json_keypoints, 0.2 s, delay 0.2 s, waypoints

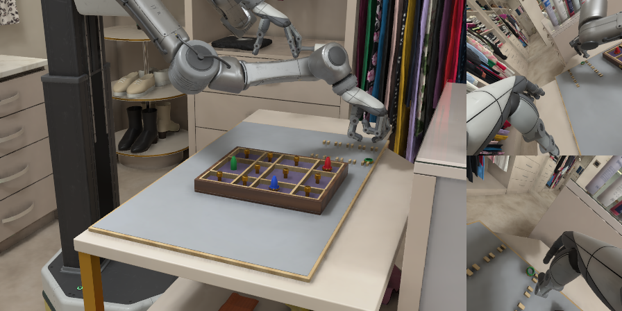R 754 -163 73, -1 0 -100, 100 -8 -1, 11, tips 17 31 122, 18 70 124, 7 47 80, -11 43 71. L 476 107 242, 0 0 -100, -100 0 0, 104, tips 9 10 133, 25 -112 135, 6 -113 135, -11 -113 131. Base. Camera 701 -1606 563, -19 92 -35, 98 20 0
{"right": {"points": [755.2, -162.9, 193.0, 739.1, -162.1, 73.1, 769.9, -164.5, 72.9], "thumb": [16.5, 31.4, 122.0], "index": [17.8, 69.9, 123.9], "middle": [7.1, 47.1, 80.1], "ring": [-10.7, 43.2, 71.0]}, "left": {"points": [476.1, 106.6, 361.6, 414.0, 106.7, 241.8, 537.7, 106.7, 241.5], "thumb": [8.8, 9.9, 133.1], "index": [24.9, -112.4, 134.9], "middle": [6.5, -112.6, 135.3], "ring": [-11.3, -113.2, 131.3]}, "base": [0.0, 0.0, 0.000]}

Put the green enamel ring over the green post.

{"right": {"points": [760.8, -155.3, 175.0, 745.6, -154.5, 54.9, 776.5, -157.1, 55.0], "thumb": [16.8, 31.3, 121.9], "index": [18.1, 70.4, 124.3], "middle": [7.0, 47.2, 80.4], "ring": [-10.7, 43.2, 71.1]}, "left": {"points": [475.7, 105.4, 362.1, 413.6, 105.5, 242.2, 537.3, 105.5, 242.0]}, "base": [0.0, -0.1, -0.001]}
